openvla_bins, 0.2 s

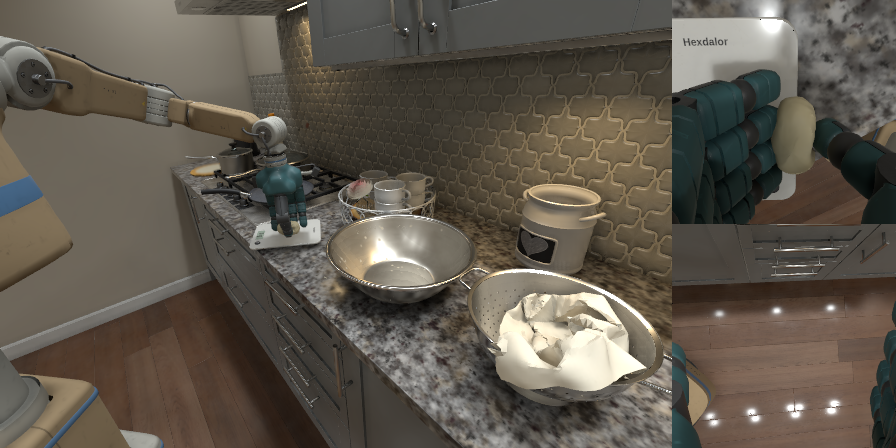R 31 265 94, 49 70 52, 51 25 -82, 156, tips 0 -96 181, 43 93 184, 14 93 184, -14 93 184, -43 93 184. L -141 -2 937, 12 90 42, 5 42 -91, 22, tips 0 35 180, 43 -13 183, 14 -13 183, -14 -13 183, -43 -13 183. Camera 479, -8 -90 -44

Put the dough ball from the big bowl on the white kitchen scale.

128 128 128 128 128 128 255 128 128 128 128 128 128 128 128 128 128 128 128 128 128 128 126 118 149 128 128 128 12 128 128 128 128 128 128 128 128 128 128 128 128 128 128 128
